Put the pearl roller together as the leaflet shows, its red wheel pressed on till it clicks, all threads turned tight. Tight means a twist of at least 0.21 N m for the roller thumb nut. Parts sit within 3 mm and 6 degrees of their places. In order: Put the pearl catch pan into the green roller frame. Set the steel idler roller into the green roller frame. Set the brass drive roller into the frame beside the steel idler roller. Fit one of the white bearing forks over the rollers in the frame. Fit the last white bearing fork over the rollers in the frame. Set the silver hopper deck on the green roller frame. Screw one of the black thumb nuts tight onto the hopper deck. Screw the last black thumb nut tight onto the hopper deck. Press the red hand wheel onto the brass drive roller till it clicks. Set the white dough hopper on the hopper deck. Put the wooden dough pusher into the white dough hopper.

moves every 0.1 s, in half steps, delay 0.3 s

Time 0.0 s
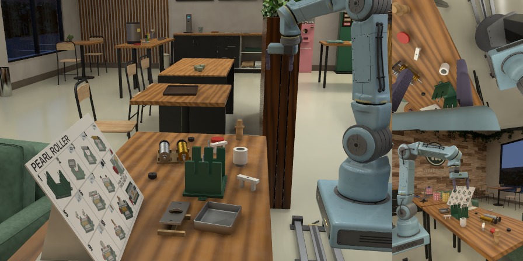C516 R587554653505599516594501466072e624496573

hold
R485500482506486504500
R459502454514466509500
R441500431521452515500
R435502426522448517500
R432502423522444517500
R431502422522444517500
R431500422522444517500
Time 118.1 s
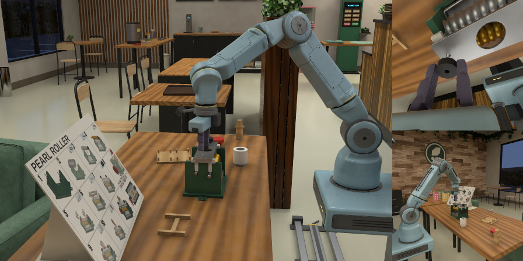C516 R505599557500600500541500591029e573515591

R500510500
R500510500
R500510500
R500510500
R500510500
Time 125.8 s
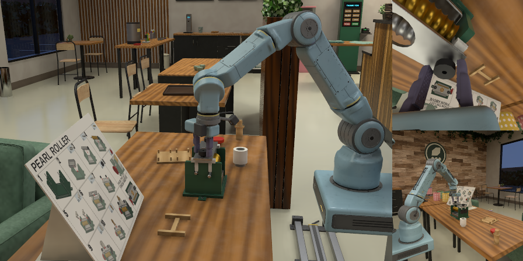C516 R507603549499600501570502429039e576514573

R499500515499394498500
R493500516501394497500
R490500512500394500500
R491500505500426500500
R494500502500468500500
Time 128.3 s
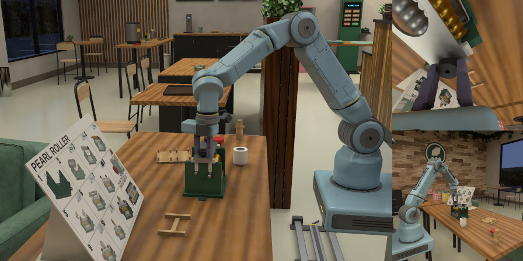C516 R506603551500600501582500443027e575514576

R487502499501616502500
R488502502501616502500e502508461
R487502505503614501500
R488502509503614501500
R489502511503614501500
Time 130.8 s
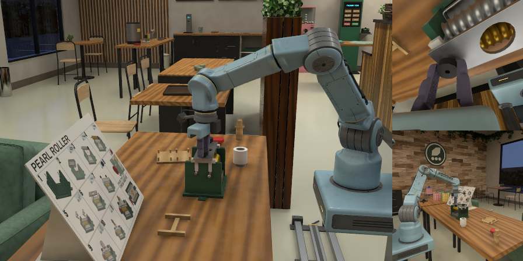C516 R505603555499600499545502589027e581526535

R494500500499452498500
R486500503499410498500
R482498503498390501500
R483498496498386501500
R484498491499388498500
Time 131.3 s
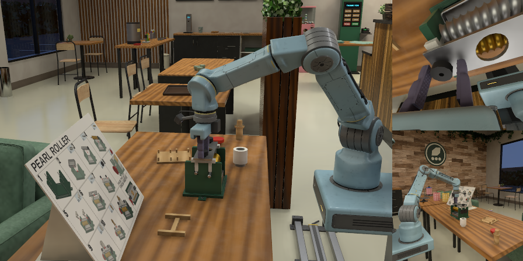C516 R505603557500600500532500595039e580526535

R483500489499388498500
R487500488500388500500
R491500487500386500500
R494498483499390498500
R495500482499388498500
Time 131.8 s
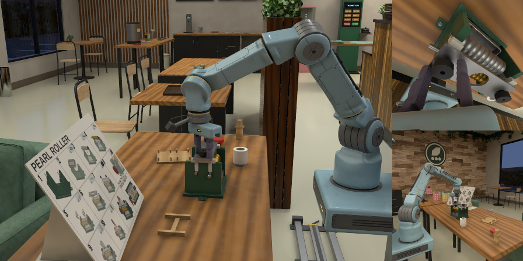C516 R501603556501600500434500575039e576521547

R500500483499386498500
R504500483500388500500
R509500484500390500500
R511500485499390498500
R513500489499386498500
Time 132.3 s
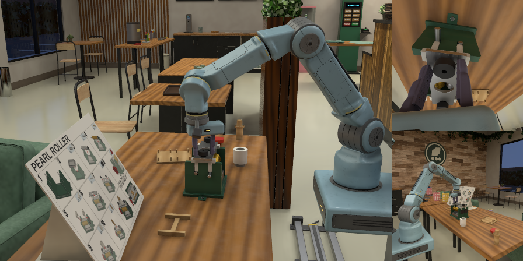C516 R499603552501600501402501478039e574519556

R514500492499388498500
R518498495500388500500
R518500497500390500500
R518498502500388500500
R517500504499386498500
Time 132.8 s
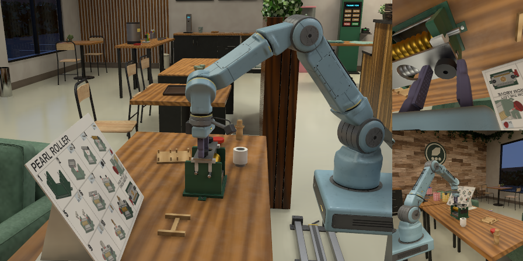C516 R503603548500600501481501402039e574516564

R514500509499388498500
R513500512500388500500
R509500513500392500500
R506500515502390499500
R499500515500394500500
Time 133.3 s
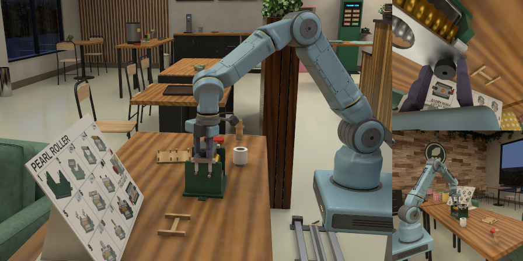C516 R507603550500600501575501434039e576514573

R495500515499396498500
R495500510500430500500
R497500503500474500500
hold
R500500500500500500500
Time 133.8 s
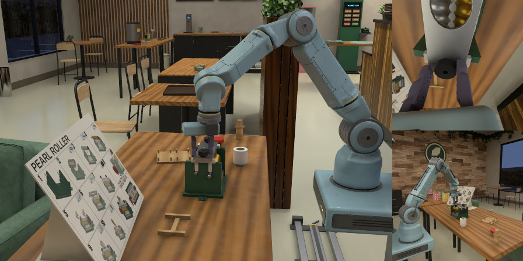C516 R507603554500600500596500526039e574513582

R500500500500500500461
hold
hold
hold
R504500500500504500500
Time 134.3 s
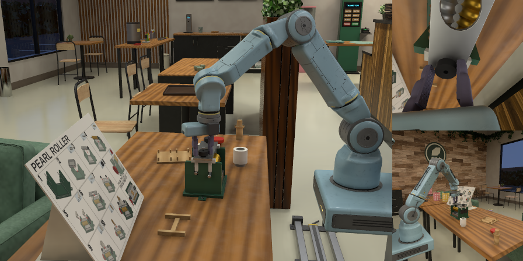C516 R507603554499600500595501532036e574514583

R503500497500538500500
R503502490500580500500
R499502487500604500500
R498502488500608500500
R496502489500610500500
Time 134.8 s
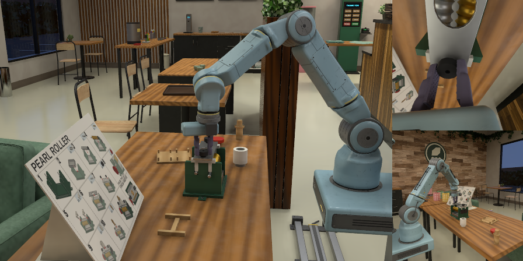C516 R507603553499600500599501513027e574514582

R494502490501610502500
R490502491501610502500
R489502494501612502500e501508459
R486502497501614502500
R485502499501616502500
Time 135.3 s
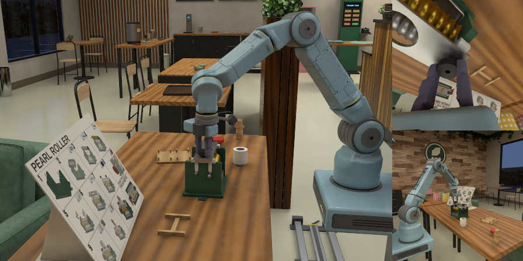C516 R506603550500600501563501422027e575514573

R484502502501616502500
R485502506503612501500
R487502509503612501500
R487502511503614501500
R489504515503614501500
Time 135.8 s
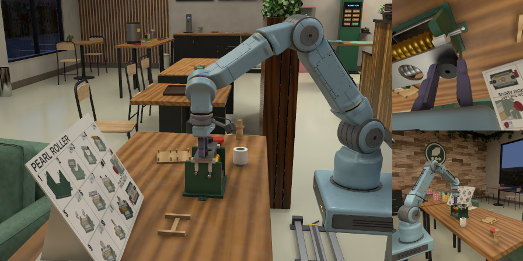C516 R502603549501600500462500407027e575516564

R491504516504612500500
R494504517504614500500
R498504518503614501500
R501504519502616499500
R503504518502616499500
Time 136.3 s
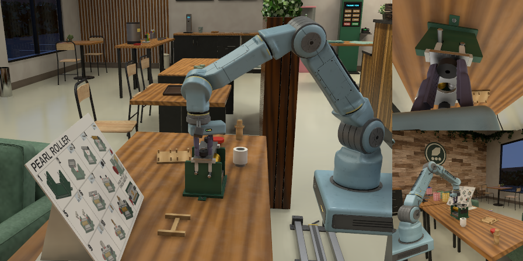C516 R500603552501600500401500488027e575518557

R506504517502614499500
R508504516504614499500
R511504513504616499500
R513504512502614499500
R512504510502616499500
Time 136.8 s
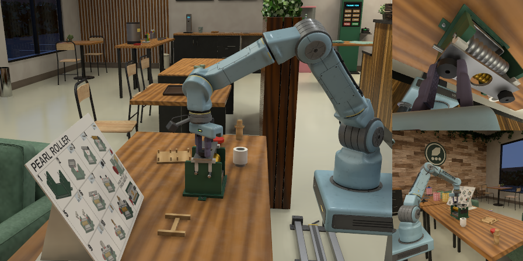C516 R502603555500600499443501582027e577521548

R514506508504614499500
R511504506504590499500
R505504507504544499500
hold
hold
